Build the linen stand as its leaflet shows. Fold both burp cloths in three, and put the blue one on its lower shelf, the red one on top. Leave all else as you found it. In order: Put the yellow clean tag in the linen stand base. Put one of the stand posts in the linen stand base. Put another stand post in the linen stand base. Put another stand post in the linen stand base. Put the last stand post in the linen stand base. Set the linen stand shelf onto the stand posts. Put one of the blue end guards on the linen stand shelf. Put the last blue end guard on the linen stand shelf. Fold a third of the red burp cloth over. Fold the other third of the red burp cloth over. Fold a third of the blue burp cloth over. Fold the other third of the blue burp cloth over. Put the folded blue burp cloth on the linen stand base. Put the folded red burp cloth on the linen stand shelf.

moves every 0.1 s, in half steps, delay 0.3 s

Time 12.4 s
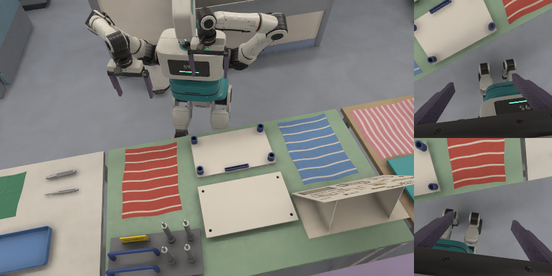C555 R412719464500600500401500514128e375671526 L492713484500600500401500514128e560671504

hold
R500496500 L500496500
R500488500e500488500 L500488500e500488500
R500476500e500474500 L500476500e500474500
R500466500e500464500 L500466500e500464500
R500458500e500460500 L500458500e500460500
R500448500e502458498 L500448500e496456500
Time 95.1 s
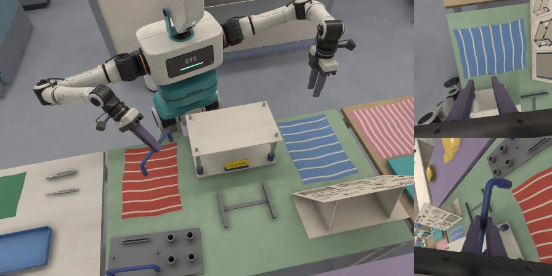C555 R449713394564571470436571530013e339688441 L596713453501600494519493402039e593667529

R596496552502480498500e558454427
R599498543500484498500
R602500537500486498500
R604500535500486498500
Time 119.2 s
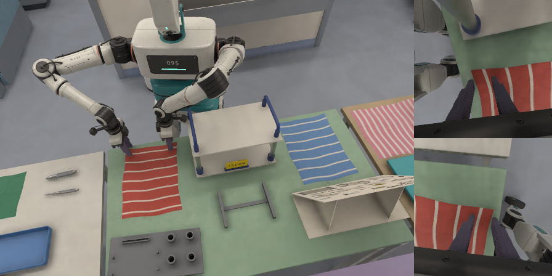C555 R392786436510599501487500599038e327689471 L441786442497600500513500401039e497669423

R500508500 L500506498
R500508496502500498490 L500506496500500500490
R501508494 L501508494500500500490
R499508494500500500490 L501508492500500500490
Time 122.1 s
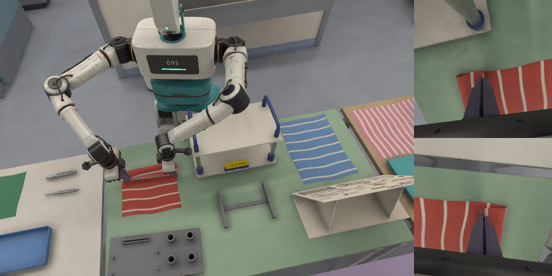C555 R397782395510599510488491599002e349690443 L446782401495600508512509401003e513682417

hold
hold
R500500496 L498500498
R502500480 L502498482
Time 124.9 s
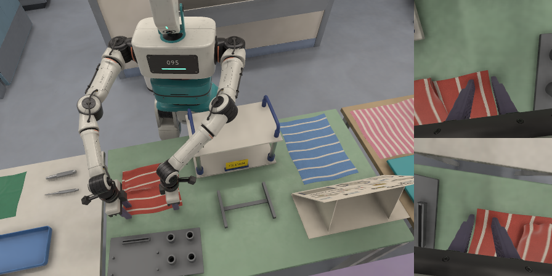C555 R403787360510599501482500598038e378700429 L452787369497600499518500402038e505694418

R497508512500500500473 L499508510500500500476
R497508508 L499508508
R497508510500500500495 L499508510500500500495
R497508512502500500495 L499508512500500500495
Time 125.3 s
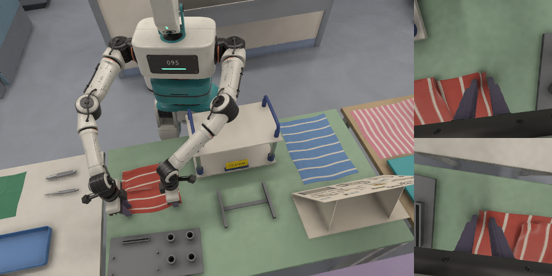C555 R402787362510600502482500598011e375699430 L451787370496600499518500402010e505692418

R497508512 L499508512
hold
hold
hold
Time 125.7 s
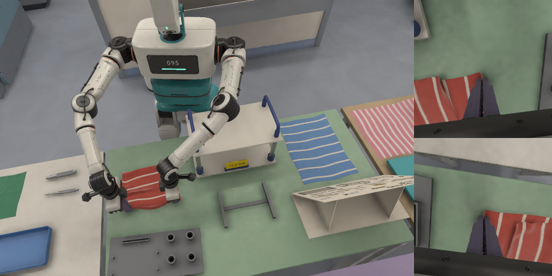C555 R402787363510600501482501598003e372698431 L451787372496600499518499402003e506691418

R496484514498500498500 L500484512500500500500
R493460527 L499460526498500500500
R489440541494500499500e430444529 L495440542494500499500
R489438559492500499500 L493438560492500499500
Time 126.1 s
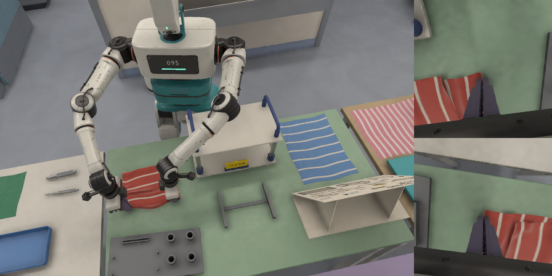C555 R402786364510600501482500598003e369697432 L451786373496600499518500402003e508689418

R487452573492502497500 L489454571492500497500
R484474579494502497500 L486474579492500497500
R484500579494500499500 L486500579492500497500
R484520577494500499500 L489520575494500499500
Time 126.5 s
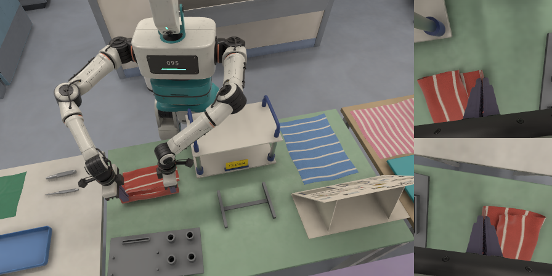C555 R400774375511599496482506598003e352686441 L449774384497600493518494402003e513675419

R488534565494500499500 L490534563496500500500
R492540549496500500500 L492540547496500498500
R494542535 L494542533e469506502
R495538524500500498523 L495538526500500500523
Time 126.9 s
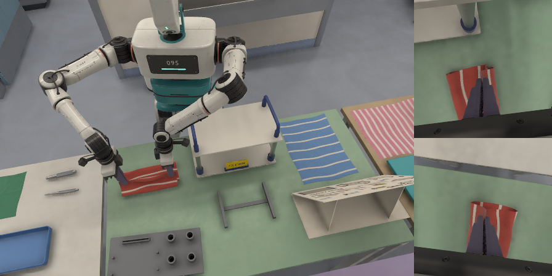C555 R396775392512599490482512598003e340685452 L446775400498599487518488402003e510669420

R496524514 L498522514
hold
L502500500
hold
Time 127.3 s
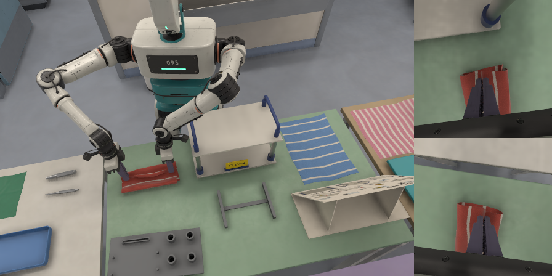C555 R395784399513599489482514597003e337688455 L444784408499599486518486403003e505671420

hold
R500500504 L498500504
R497500522 L496500520
R493500539 L493500537
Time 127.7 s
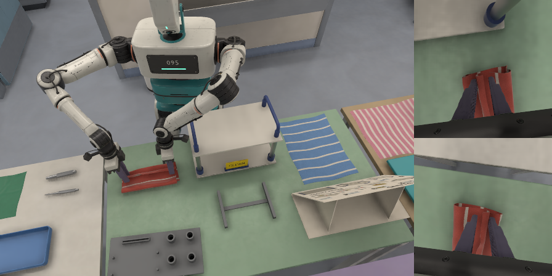C555 R395784399513598489482514597026e337688455 L445784408499599486518486403026e505671420

R490500551 L490500547498500500500
R492496551498500500500e477492535 L490496549
R494466532496500500500 L494470533498500500500
R499430508494500499500 L499438512496500500500
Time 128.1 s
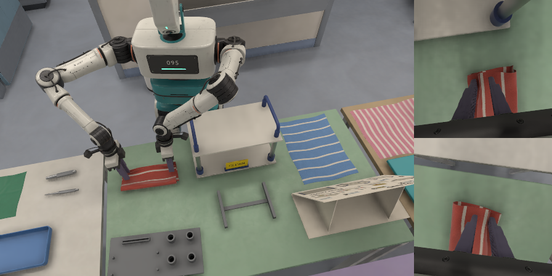C555 R394784405513598488482514597026e333688460 L444784413499599486518486403026e502670421

R503408492494500499500 L500416496492500499500
R504398484492500499500 L501404488492500497500
R504394484492500499500 L502398484492500497500
R504394484492500499500e498464516 L502398484492500497500e523442527
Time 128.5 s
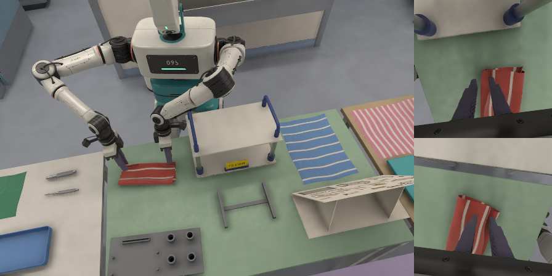C555 R393773410513598484482518597026e329683467 L442775419499598483518483403026e503661424

R504396482492498499500e500464512 L502400484492498497500
R504396482492500499500e503468508 L500400484492498499500
R504396482492500499500e503468508 L500400484492500499500
R504396484492500499500 L502400484490500497500
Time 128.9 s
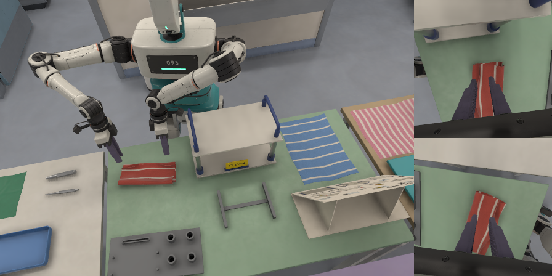C555 R394750406514596478483525595026e328676472 L443752415501597476518476404026e508648430

R508396485492502499500 L504398484490500497500
R514398488492502499512 L508400485492502499500
R533406496492506499500 L522404485494506499500
R556418505494512499500e533444478 L538412487494508499512
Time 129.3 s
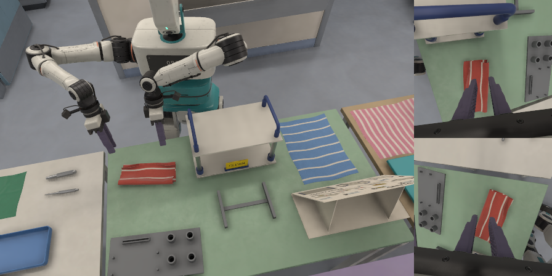C555 R395726403515595471483531594026e330669473 L443729412502595469518470406026e513639436

R576442518498518502500 L562430490496514501500
R589466529501522504500 L581452494498520502500e604498521
R594486534501522504500 L593474496502522502500e614514520
R596496536504522502500 L597490498504524502500e619530519
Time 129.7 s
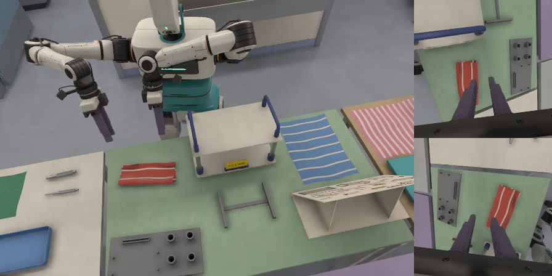C555 R404707403514593466490536593038e337658468 L449709409500594465513465407026e527634441

R596500536504522500500 L598498502504524502500
R596502538504524502500 L598502502504524502500
R596502538504524502500e602448473 L598502502504524500500
R592500538504522500500e603454483 L595500502504524500500
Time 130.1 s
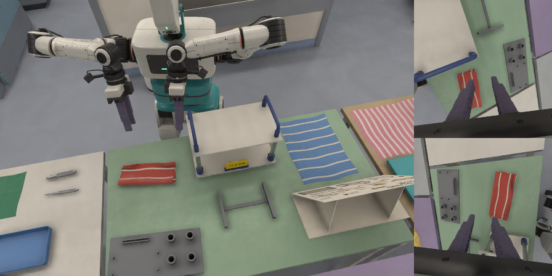C555 R425704411504594466505534594038e354644458 L470703409491594466497466406038e553640446

R577500532502518500500 L580500502504520500500
R560500524502514500500 L560500502504514500500
R531500512 L530500502502508500500
R508500503 L508500499
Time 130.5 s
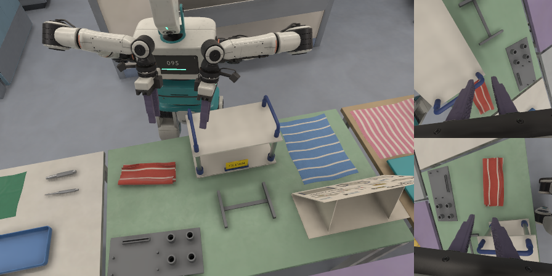C555 R445704419496595468521532593038e376634454 L491704409483594471480468407038e574654455

hold
hold
R502500500500500500500
B498500496
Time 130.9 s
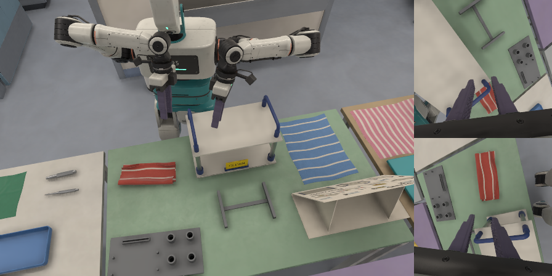C555 R451704422495595469525531592038e380633453 L497704410481594473475469408038e577657457

B495500487
R498500500 B492500477
B489500469
R498500500 L498500502 B486501461
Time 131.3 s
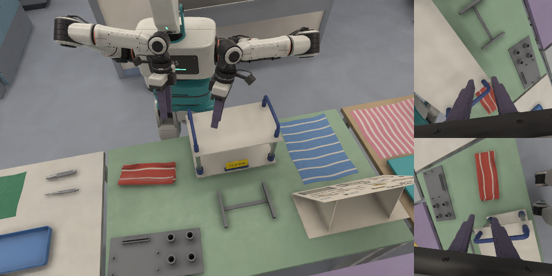C555 R451704422494595469526531591038e380633456 L497704410481594473475469408038e576657456

R498500502 B483501453
B481501445
B478501439
L498500500 B476501434
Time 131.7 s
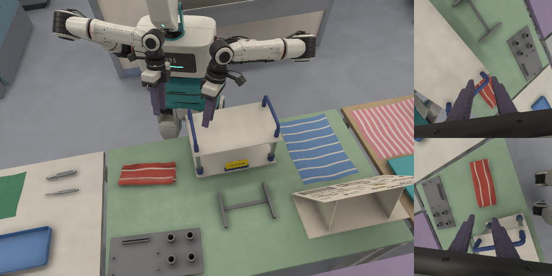C555 R442704429491595470535531588038e374633471 L486704412478594475465469412038e570657448

B475502429
B474502425
R500500500 B472502423
B472502421
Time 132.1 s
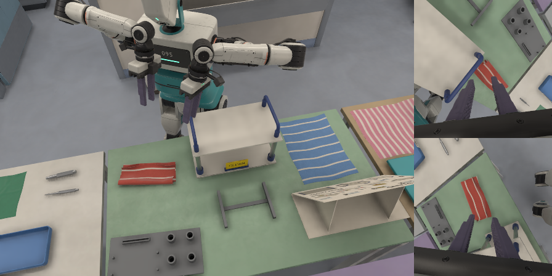C555 R427704444486595472552531580038e369633500 L468704418474594480449469420038e556657437

B472502421
B472502421
B472502423
B473502426
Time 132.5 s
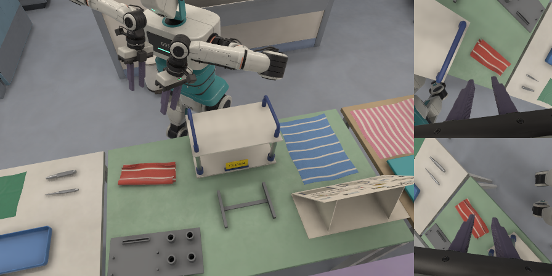C555 R414704466480595476569531565038e372633534 L447704431470594487431469435038e538657428

B475502429
B477502434
B479501440
B481501446
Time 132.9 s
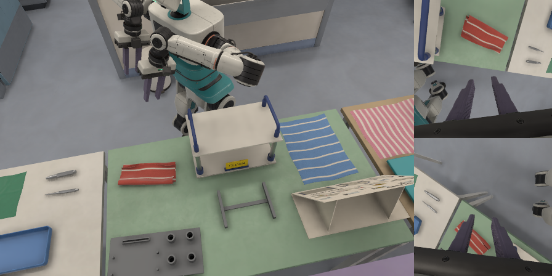C555 R408704489475595482583531547038e381633565 L431704448468594494418469453038e519657424

B483501453
R500500498 L500500498 B486500461
B489500469
B492500478
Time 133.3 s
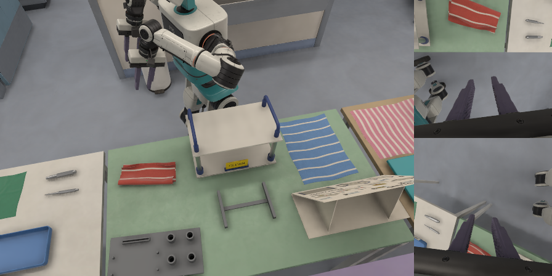C555 R406704508472595487590531531038e393633586 L422704463467594500410469468038e504657423

L500500498 B496500487
R500500498 L502500498 B498500497
B493500507
B484500516
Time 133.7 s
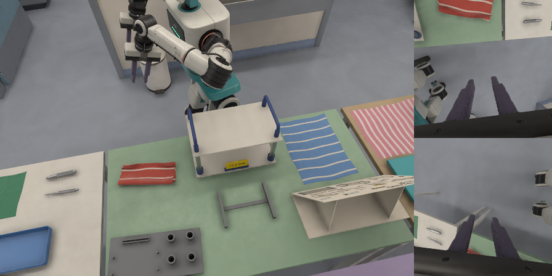C555 R406704517471595489592531523038e399633594 L418704471467594503408469476038e498657424

B474499525
R506498501 L506498501 B464499534
B455498542
B448498549
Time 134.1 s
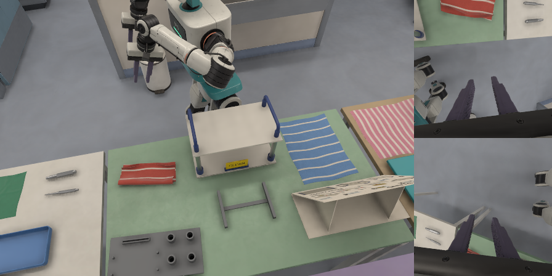C555 R411704516471595488591531526038e403633593 L425704470467595502409469473038e510657427

B443497555
L502498500 B438497560
B435496563
R502500500 B434496564
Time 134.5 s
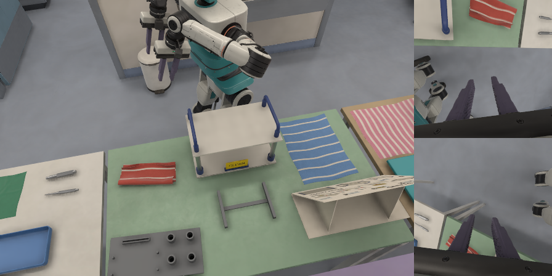C555 R436704516473595485587531539038e418633590 L456704472467594497413469461038e548657443

B434496564
B436496562
B439496559
B443497555
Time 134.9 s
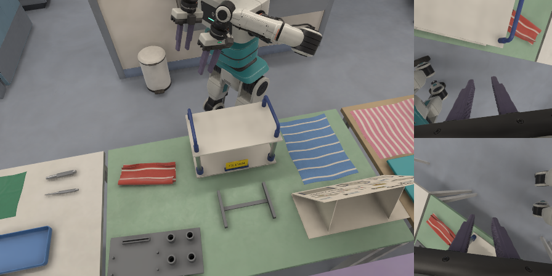C555 R470704521476595480578531555038e438633591 L498704482468594491423469445038e595657472

B449498550
R498500500 B456498543
B464499535
L496502500 B474499526
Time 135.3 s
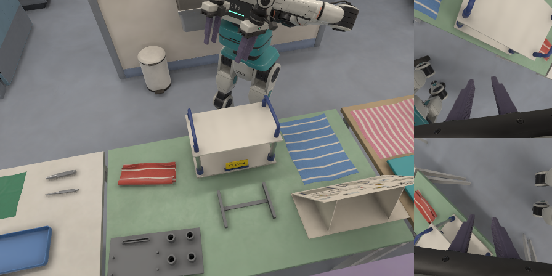C555 R499704532480595476567531568038e454633594 L533704499470594485434468432038e629657504

B484500516
R496502498 L496502498 B493500507
B502500506
B511500513
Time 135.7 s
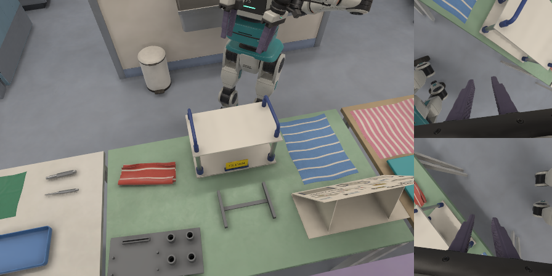C555 R514704540483595474560532574038e462633597 L551703511472594482441468426038e644657522

B519501524
B526501535
B532501544
R500500498 L500500498 B539502553
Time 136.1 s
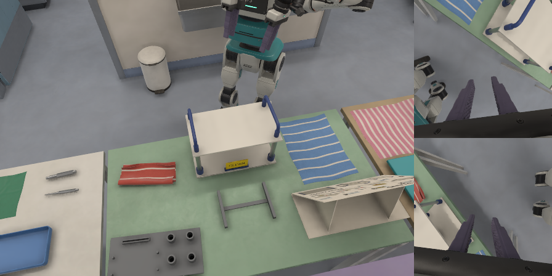C555 R515704537484595473557531576038e461633590 L554703509473594481443468424038e646657522

B544503560
L502502496 B549503566
B553503571
R502500500 B555504575
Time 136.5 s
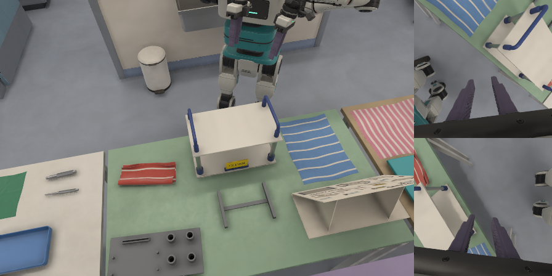C555 R521704517488595471546531583038e460633559 L564703495476594478455468417038e654657522

B556504577
B557504577
B557504577
B555504574
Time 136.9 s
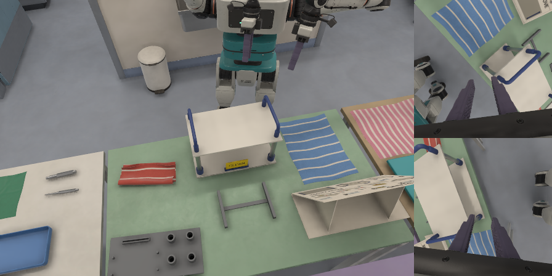C555 R537704490495595469526531591038e468633516 L583704477481594473475469409038e665657524

B552504570
B548503565
B543502559
B537502551
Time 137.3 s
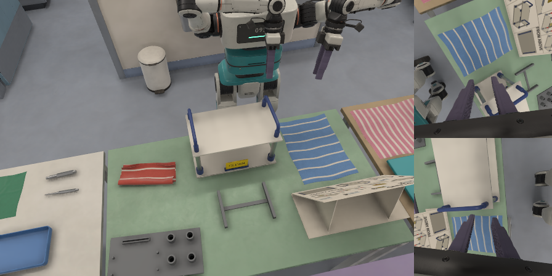C555 R559704465502595469504531595038e485633475 L606704463488594469497469405038e675657528

B531502543
B525501533
R498500500 B517500523
B509500513
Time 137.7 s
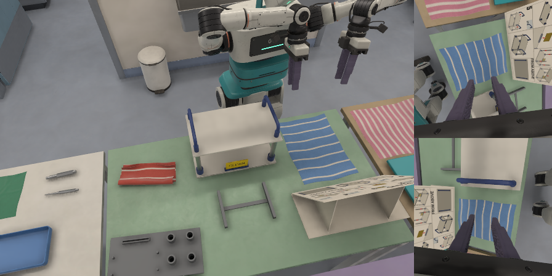C555 R578704451507595470487531594038e503633450 L626704457493594468513469406038e682657533

R496498501 L496498501
hold
hold
hold
